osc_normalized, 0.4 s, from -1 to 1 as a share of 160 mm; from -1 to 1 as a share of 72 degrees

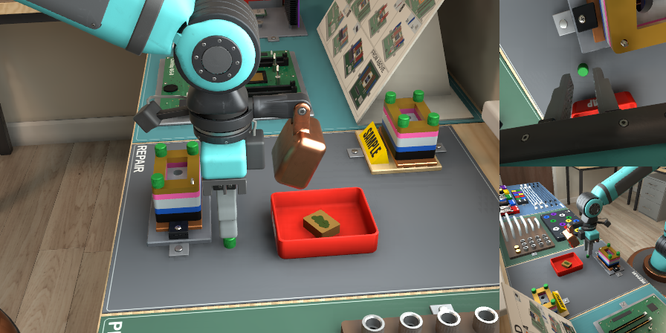R 602 219 42, 0 0 -100, -38 92 0, 27. Camera 851 -328 506, -31 78 -55, 94 35 -3

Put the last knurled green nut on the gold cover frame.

[0.001, 0.003, -0.139, 0.000, 0.000, 0.000, 0.52]
